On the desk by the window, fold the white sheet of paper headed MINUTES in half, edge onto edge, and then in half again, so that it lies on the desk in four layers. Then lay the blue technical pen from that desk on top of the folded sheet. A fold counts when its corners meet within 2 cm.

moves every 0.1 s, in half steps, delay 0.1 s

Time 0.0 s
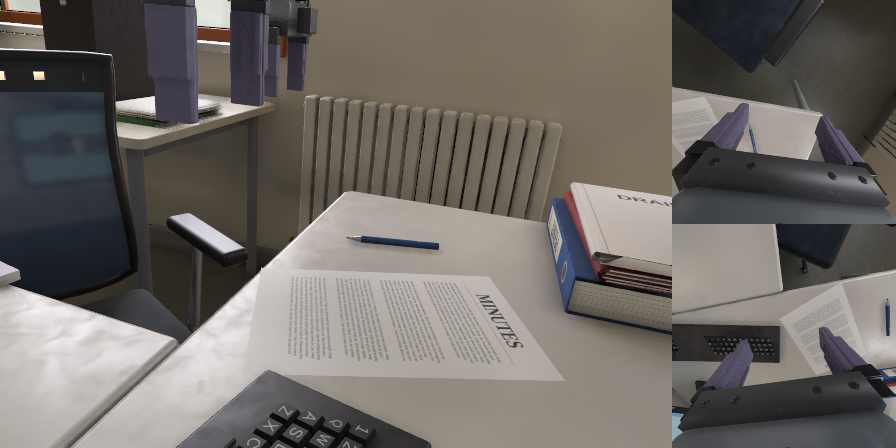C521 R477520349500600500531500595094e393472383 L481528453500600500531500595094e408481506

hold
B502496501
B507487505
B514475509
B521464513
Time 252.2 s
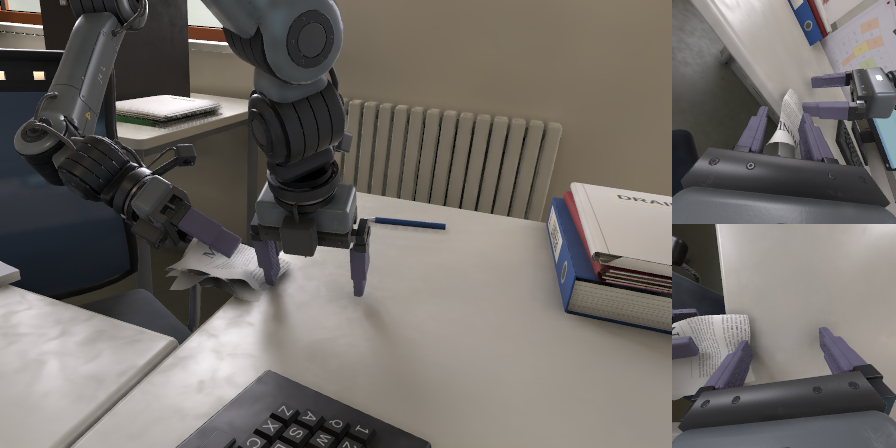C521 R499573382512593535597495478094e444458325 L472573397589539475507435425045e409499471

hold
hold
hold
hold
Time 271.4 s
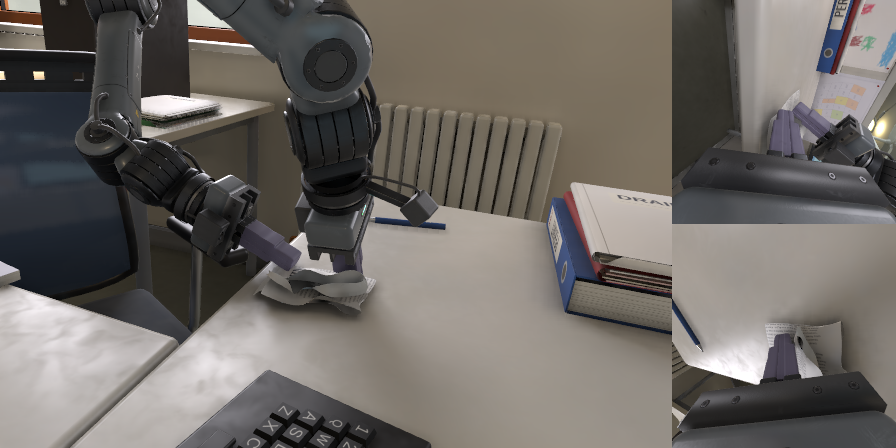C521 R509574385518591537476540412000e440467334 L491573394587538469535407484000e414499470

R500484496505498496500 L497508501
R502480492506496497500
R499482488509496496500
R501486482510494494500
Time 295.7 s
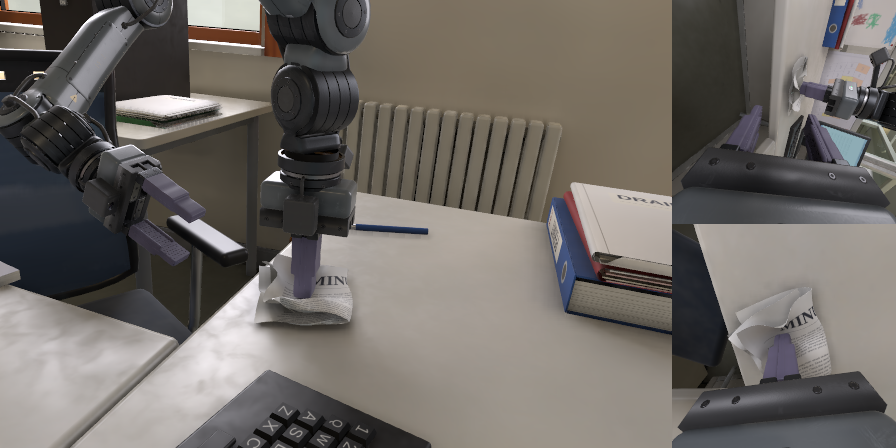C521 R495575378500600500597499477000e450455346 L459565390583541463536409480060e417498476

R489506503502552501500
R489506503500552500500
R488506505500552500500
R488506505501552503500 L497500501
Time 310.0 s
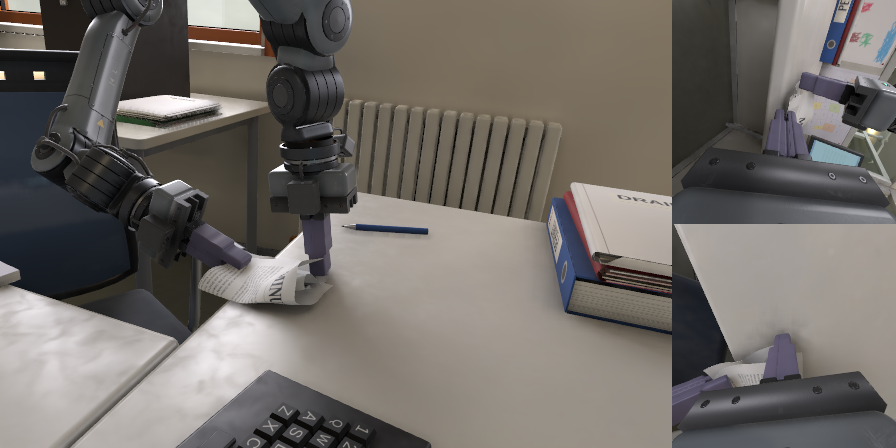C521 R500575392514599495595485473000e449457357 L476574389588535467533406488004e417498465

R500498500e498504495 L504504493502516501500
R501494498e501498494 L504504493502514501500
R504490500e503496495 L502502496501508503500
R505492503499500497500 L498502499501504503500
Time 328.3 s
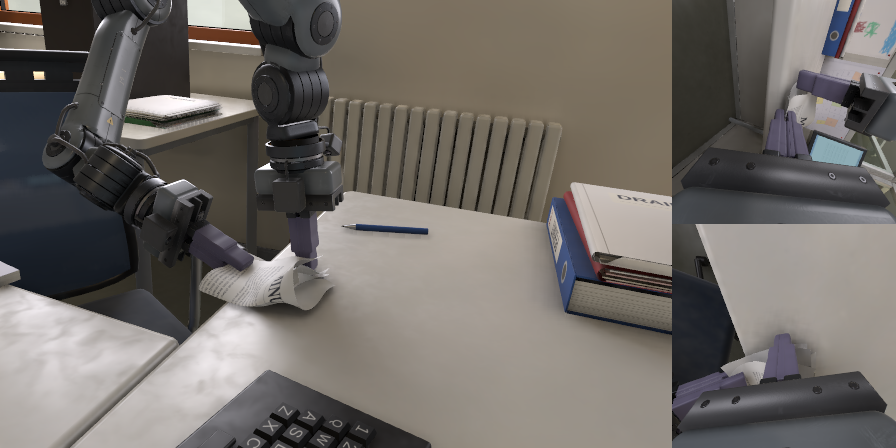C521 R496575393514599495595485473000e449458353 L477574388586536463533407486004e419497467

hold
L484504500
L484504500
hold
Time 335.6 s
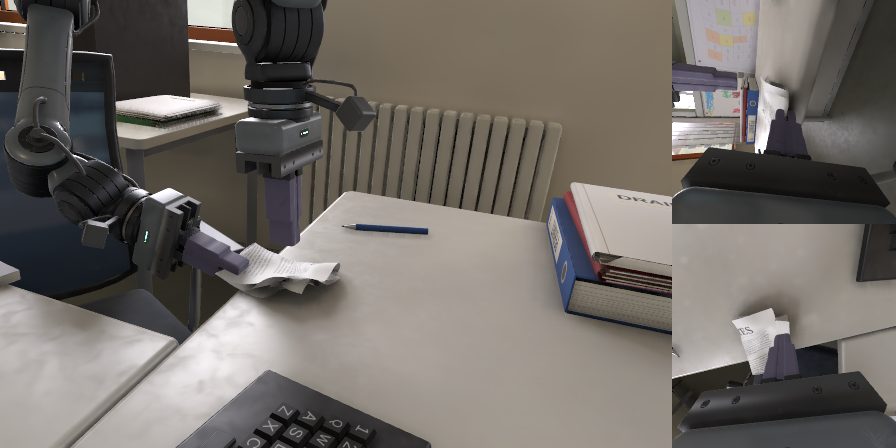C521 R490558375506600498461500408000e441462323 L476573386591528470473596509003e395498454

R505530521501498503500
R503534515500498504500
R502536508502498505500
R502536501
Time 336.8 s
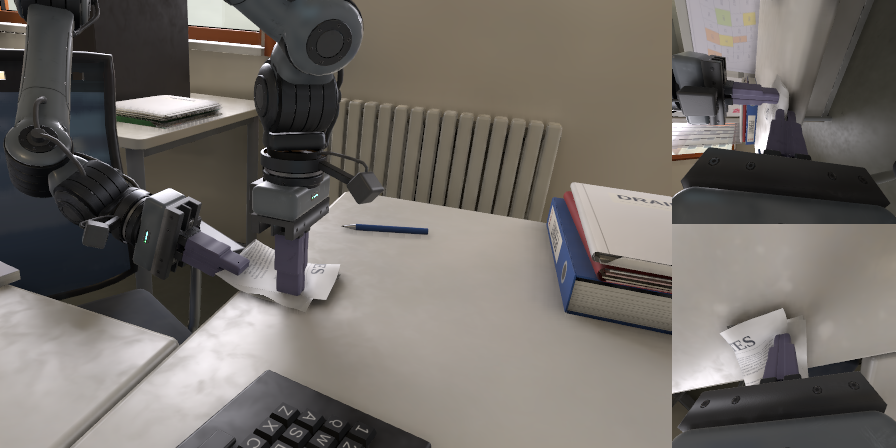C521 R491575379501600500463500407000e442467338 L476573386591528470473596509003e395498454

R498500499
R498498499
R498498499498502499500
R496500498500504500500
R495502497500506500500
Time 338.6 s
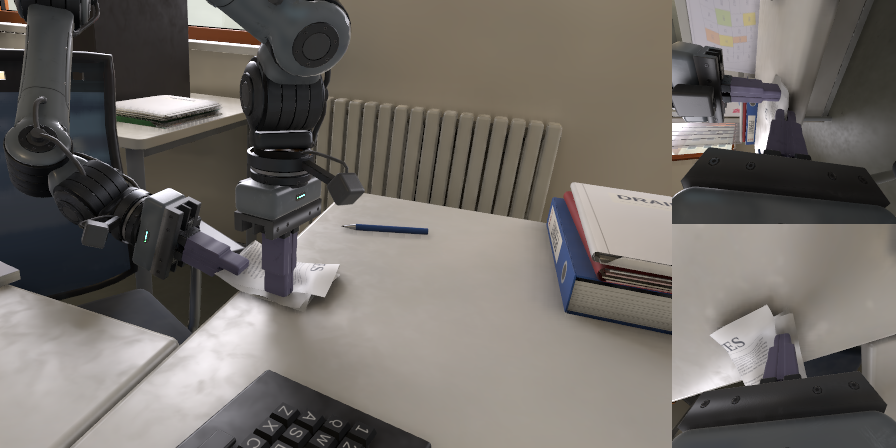C521 R488574377502600499452500413000e439468334 L476573386591529470473596509003e395498454

R509492505500490500500
R512492507500488500500
R515496510500488500500
R516500509500488500500
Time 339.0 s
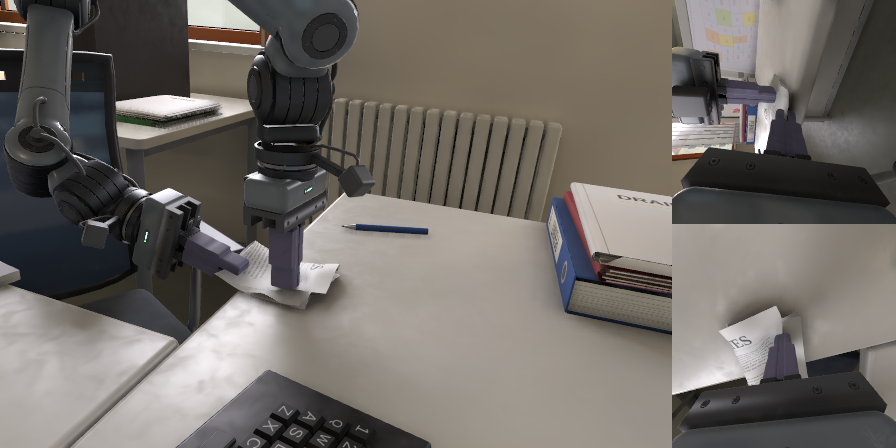C521 R490573378502600499458500409000e441467335 L476573386591529470473596509003e395498454

R514504508500490500500
R509508505500492500500
R505510503
R502510501500498500500
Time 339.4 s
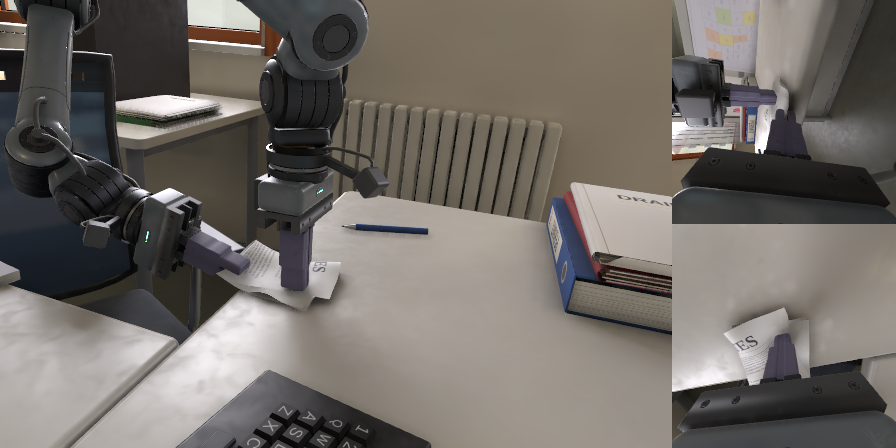C521 R493574380501600499465500406000e442466339 L477573386591528470473596509003e395498454

R500506500
R498504499500504500500
R495502497501506498500
R493502496501508498500
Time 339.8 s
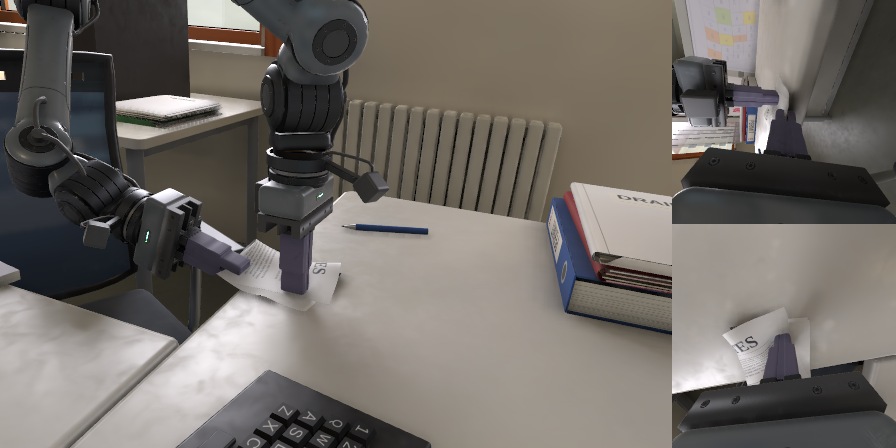C521 R492575380501600499464500407000e442467341 L477573386591529471473596509003e395498454

R491502495500508500500
R490502497500508500500
R489502499500508500500
R490502497500508500500
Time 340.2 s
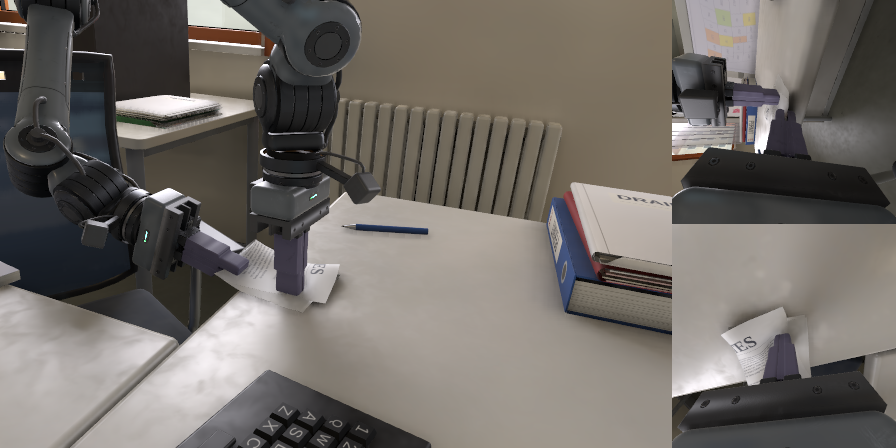C521 R491575379502600500458500409000e441467338 L476573386591529470473596509003e395498454

R493502496500506500500
R495502497500504500500
hold
hold
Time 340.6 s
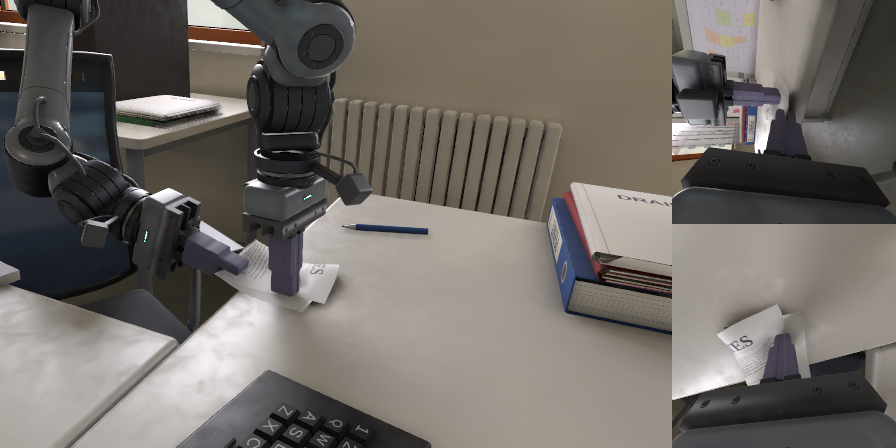C521 R490575379502600500455501411000e440468336 L476573386591529470473596509003e395498454

R496498503499500502500 L499500502500500500490
R495494504
R493492512
R491496516
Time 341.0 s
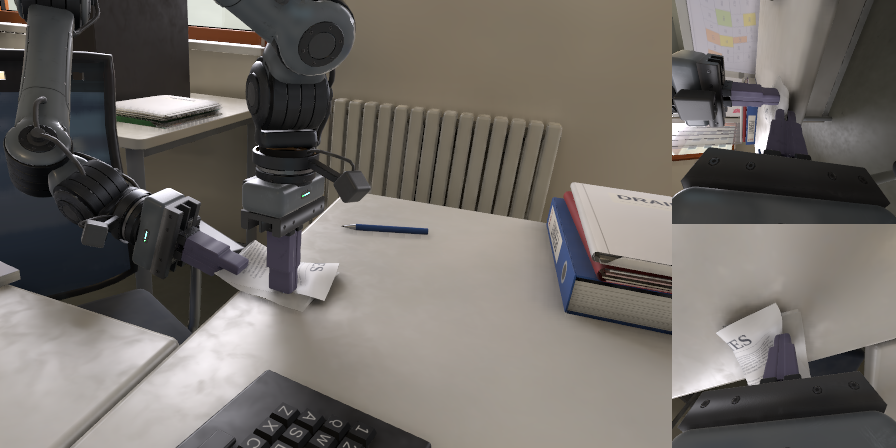C521 R489574379501600499455500411000e440468336 L476573386591528470473596509003e395498455

R490500519
R490502518 L500502500
R493506512
R495510504 L501502498499500502510
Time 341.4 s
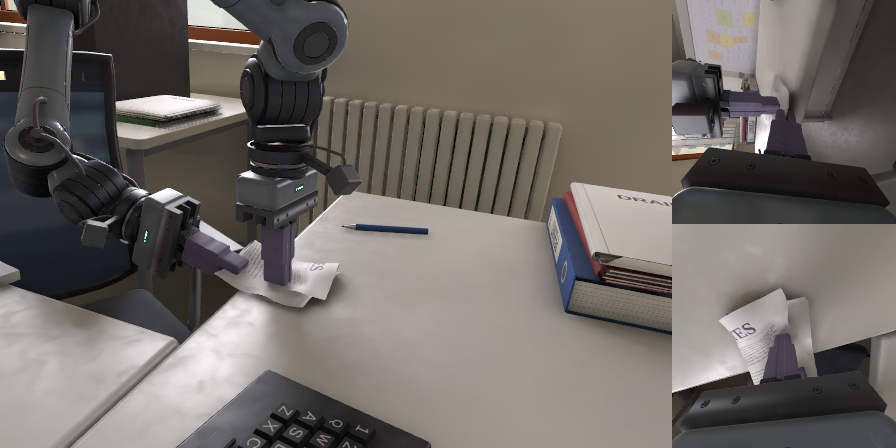C521 R487574383501600499455500411000e440469337 L476573386591528470473596509002e395498455

R496508503 L500500500
L498500499500500500522
hold
L498500499
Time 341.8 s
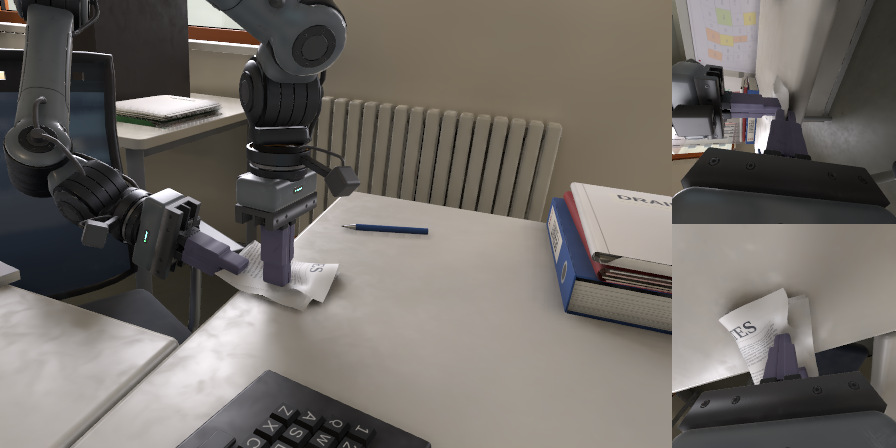C521 R487575383502600499455500411000e440469338 L476574386591528470473596509009e395498454

L497500501
hold
hold
L499500502
L500500509
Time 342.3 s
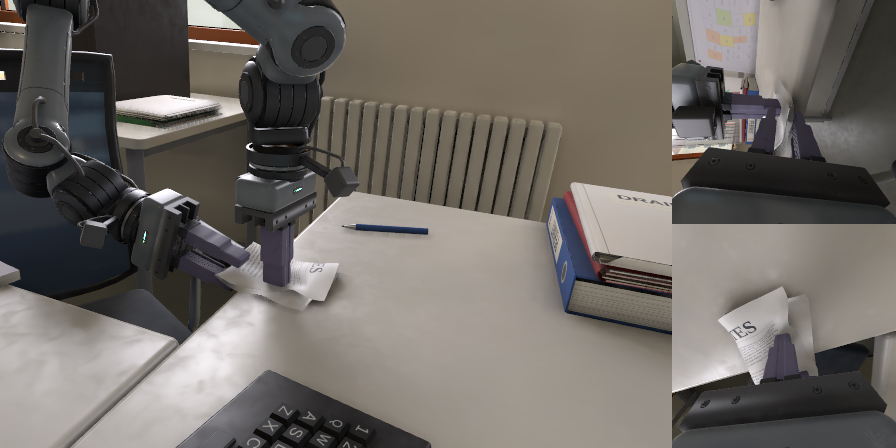C521 R487575383502600499455500411000e440469338 L476574386591528470473596509024e395498454

L502500517
L505500528
L509500534e507506538
L510502540e508504541
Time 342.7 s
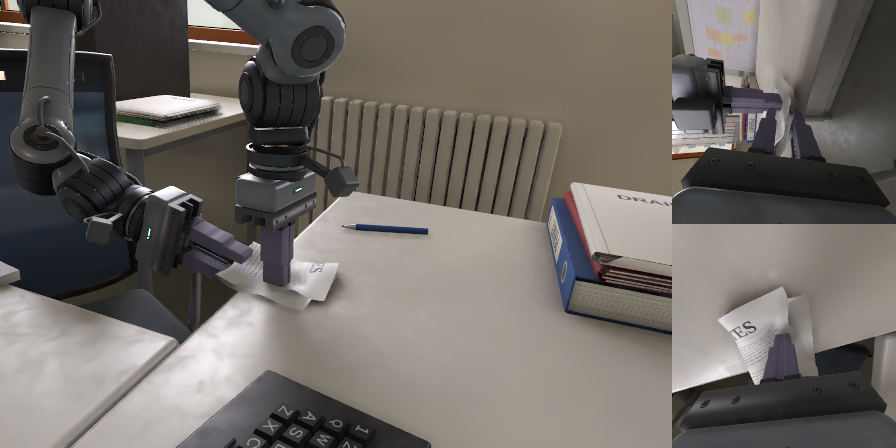C521 R487575383502600499455500411000e440469338 L476573389591528470473596509024e395499458

L512500536
L507500529
L506500519
L503500511
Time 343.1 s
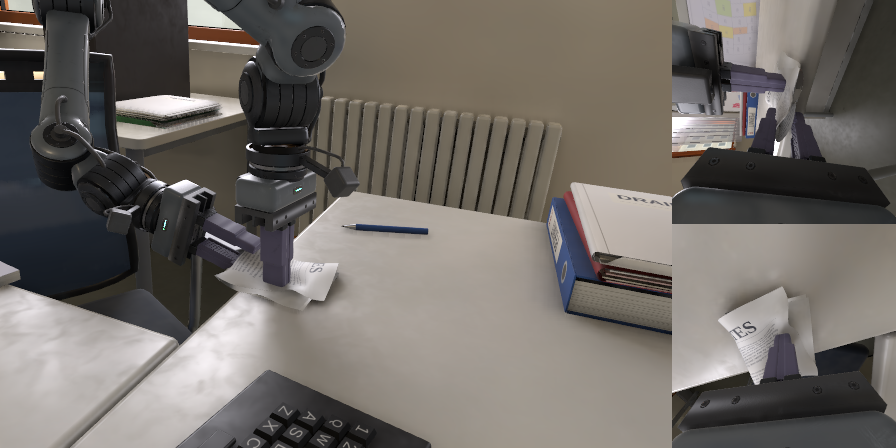C521 R487575383502600499455500411000e440469338 L479573396591528470473596509024e396500466

hold
hold
hold
L502500501502500501494
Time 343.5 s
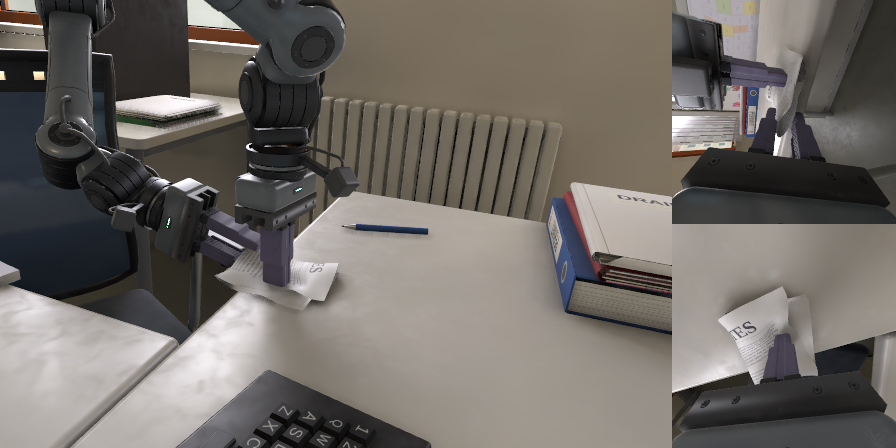C521 R487575383502600499455500411000e440469338 L479573398591528470473596509024e396500467

L504500502
L503500504500500500500
hold
hold
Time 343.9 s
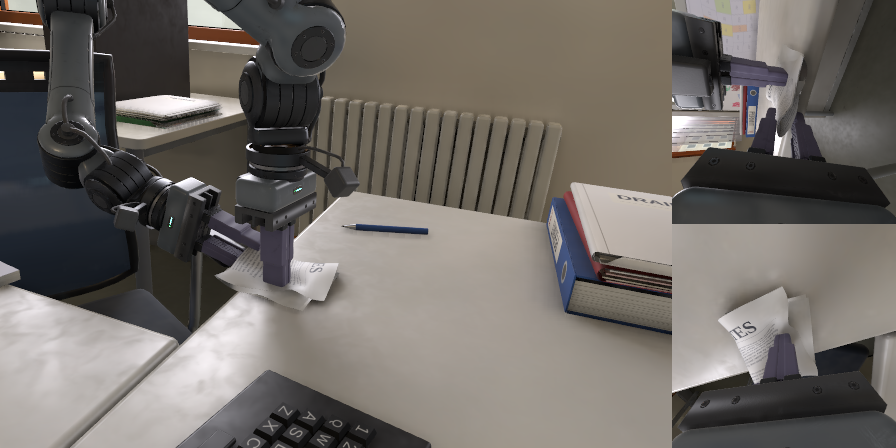C521 R487575383502600499455500411000e440469338 L480573398591529470473596509023e396500467

L500502500500500500494
hold
L500500500500500500496
hold
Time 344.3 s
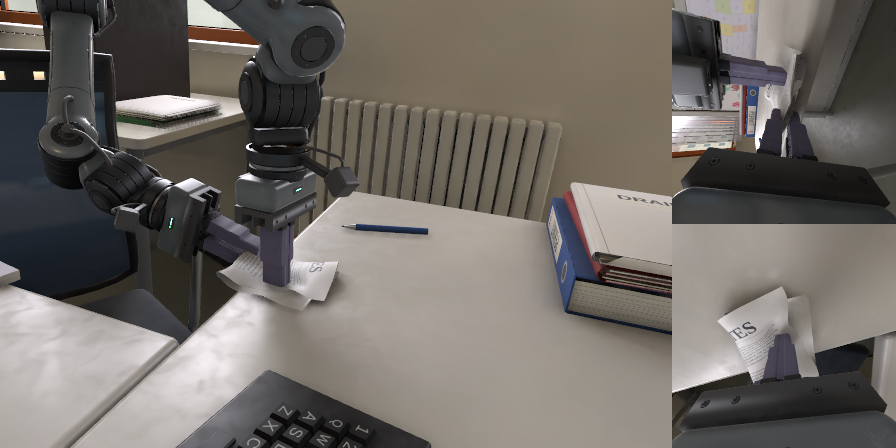C521 R487575383502600499455500411000e440469338 L480574398591529470473596509008e396500467

L500500500500500500497
hold
hold
hold
L498500499500500500497
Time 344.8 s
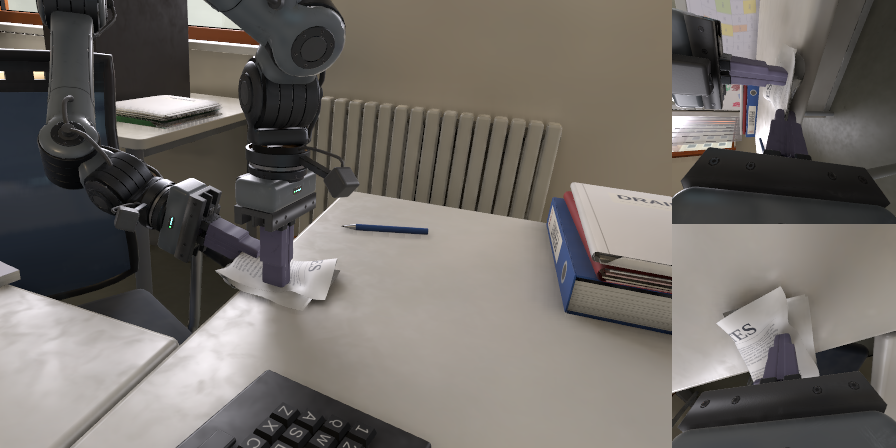C521 R487575383502600499455500411000e440469338 L480573398591528470473596509003e396500467

hold
R498506499
R496506500500504500500 L499500502499500502504
R494506499500506500500
R489506499500508500500
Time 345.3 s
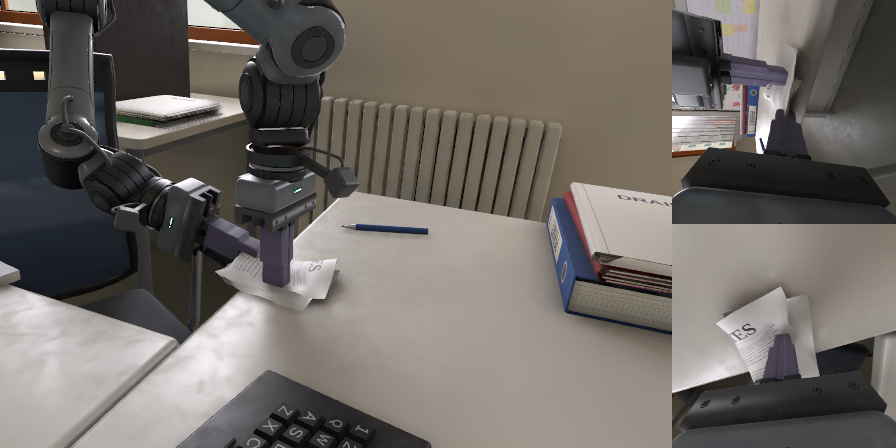C521 R487575383502600499454500411000e440469338 L480573398591529470473596509003e396500467

R483506498500512500500
R480506496500514500500
R480506496501512503500 L500500500
R483506498501508503500
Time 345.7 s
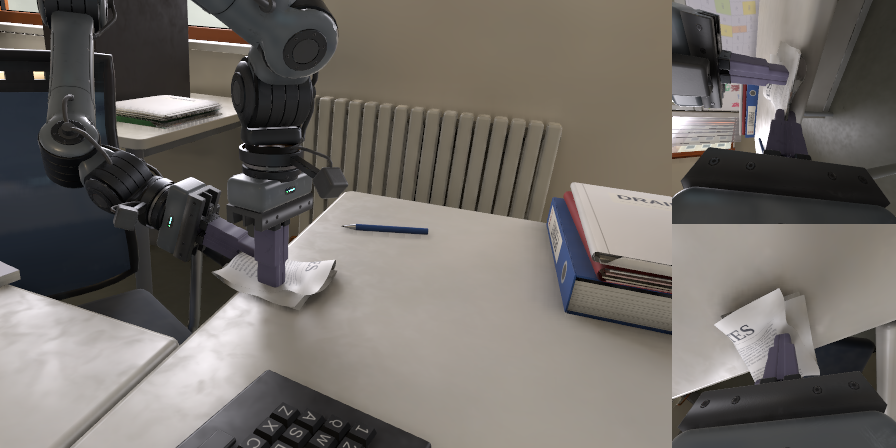C521 R485575383503600499447501415000e438470335 L479573398591529469472596509003e396500468

R485506499499506502500
hold
L504500500
hold
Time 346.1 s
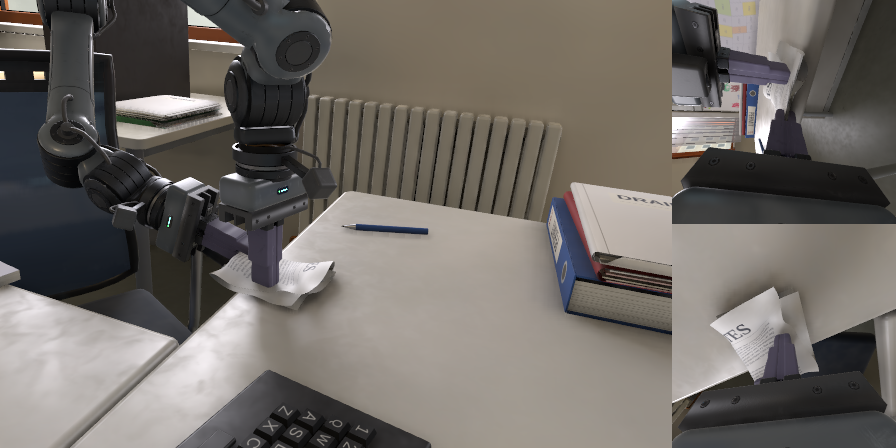C521 R483575383502600499442501418000e437471334 L479573398591529469472596509003e396500468

hold
R496498498499494502500
R500488496499490502500
R506474489500488500500
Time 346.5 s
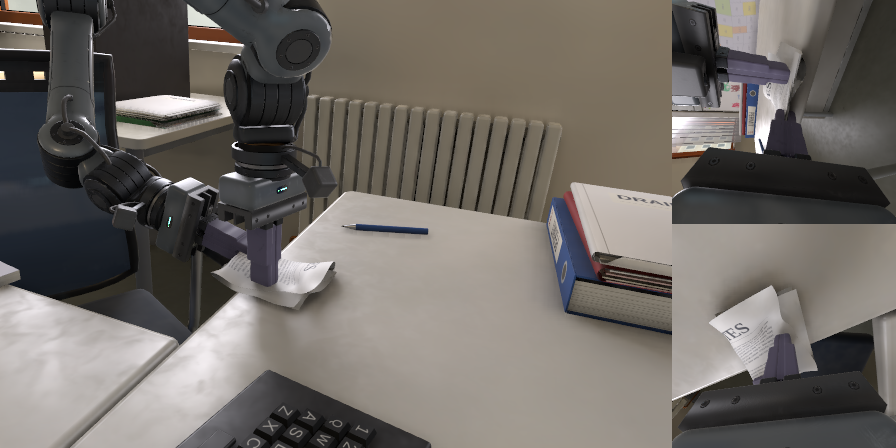C521 R483574383502600499445500417000e437471334 L479573398591529469473596509003e396500468

R510464481500486500500
R515466467500488500500
R517474457502490501500e510476469
R517488452500494500500
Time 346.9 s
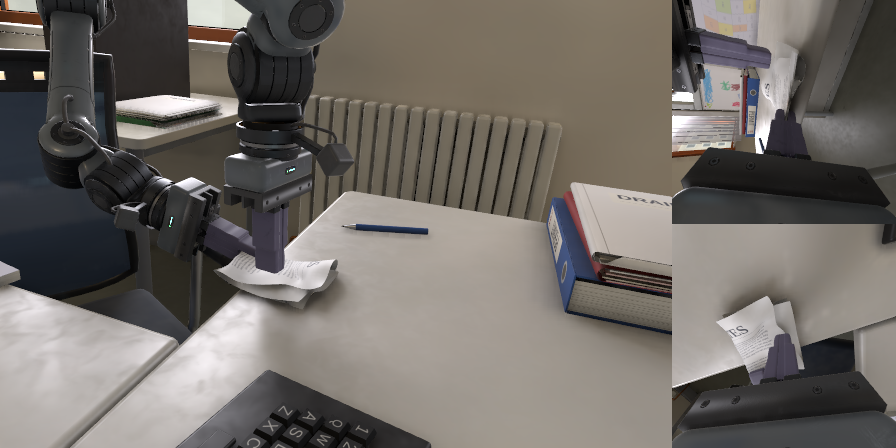C521 R486567377502600499453500412000e439467329 L480573398591529470473596509003e396500467

R517496457
R512502465
R510502473
R504502484
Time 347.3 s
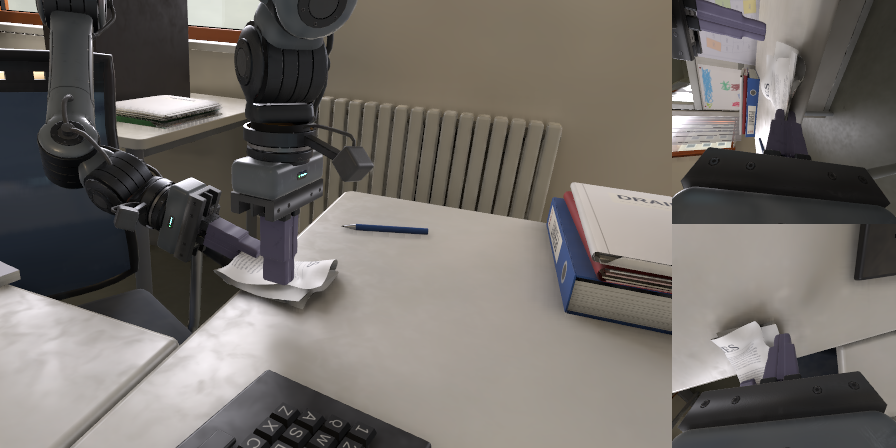C521 R489566368502600499454500411000e439464324 L480573398591529470473596509003e396500467

hold
hold
hold
R505502507
R509506512
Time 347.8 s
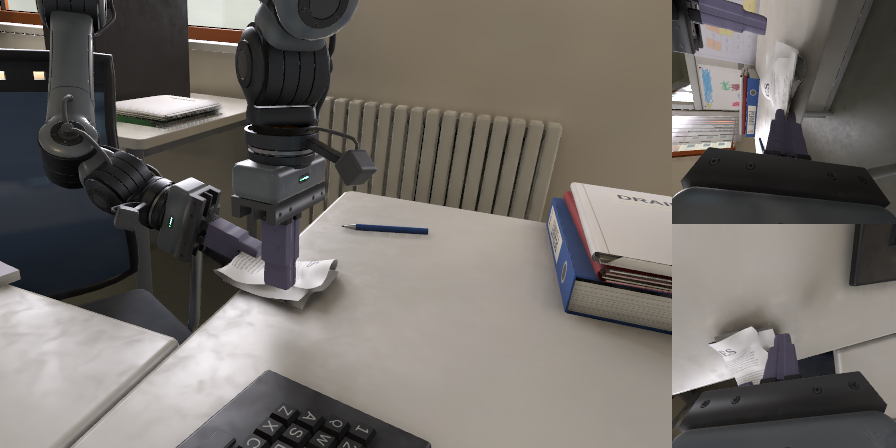C521 R489567367502600499454500411000e439464323 L480573398591529470473596509003e396500467

R511514513
R508524511
R503530506
R501532503
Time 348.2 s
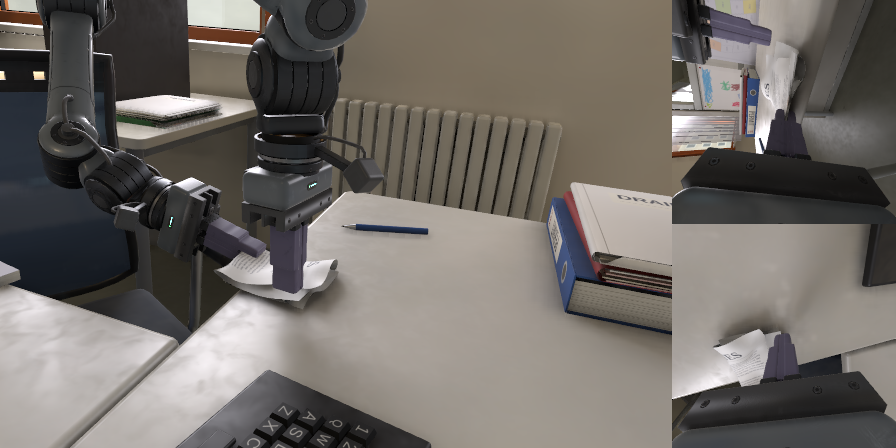C521 R491570370502600499454500411000e440465328 L480573398591529470473596509003e396500467

R500526500500500500500
R500518500
hold
R500504500
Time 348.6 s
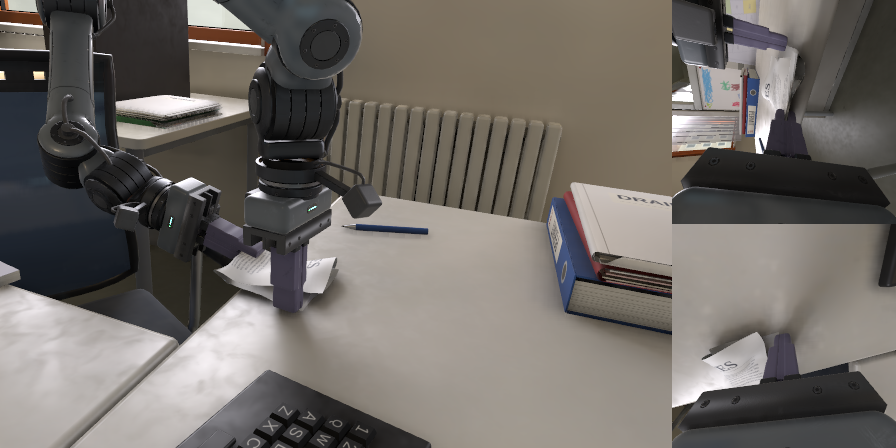C521 R491575370502600499454500411000e440467332 L480573398591529470473596509003e396500467

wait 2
R498504499500500500500
L500500500500500500512
R500508500
L498500499500500500519
L497500501
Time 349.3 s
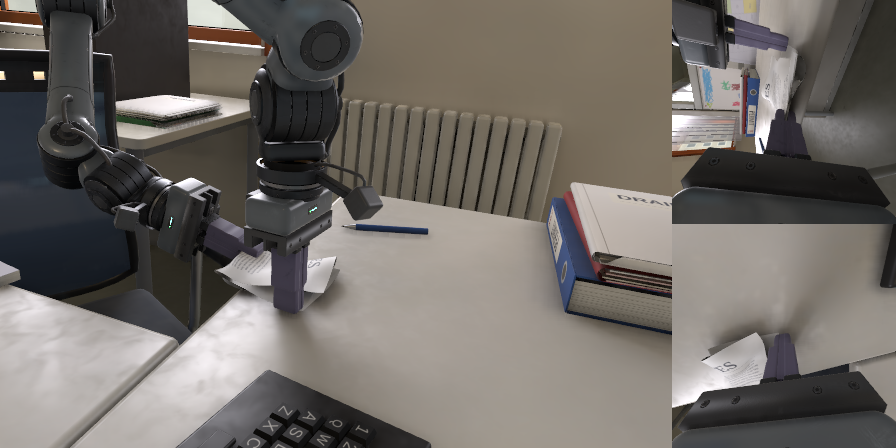C521 R491575370501600500454500411000e440467332 L480573398591529470473596508007e396500467

R498508499 L491498504
L483496507
L475494509
L468490508
